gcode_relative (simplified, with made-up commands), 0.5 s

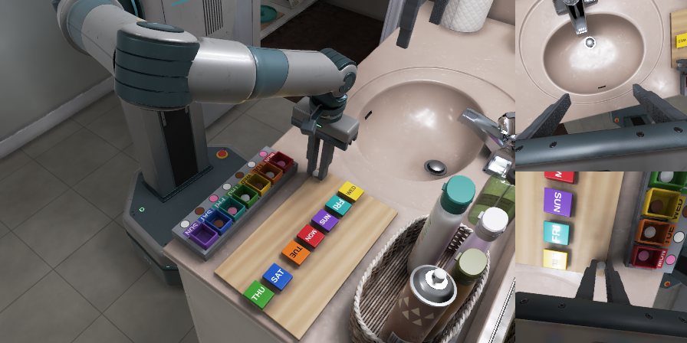R 544 -31 24, 0 0 -100, -99 -10 0, 18. L 550 283 243, 0 0 -100, 0 -100 0, 128. Camera 899 -579 726, -47 48 -74, 71 70 0

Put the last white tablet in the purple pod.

T1 G91 G1 X-4.1 Y-29.3 Z44.8 A0.0 B0.0 C0.0 S14.8
T2 G91 G1 X0.0 Y0.3 Z-0.1
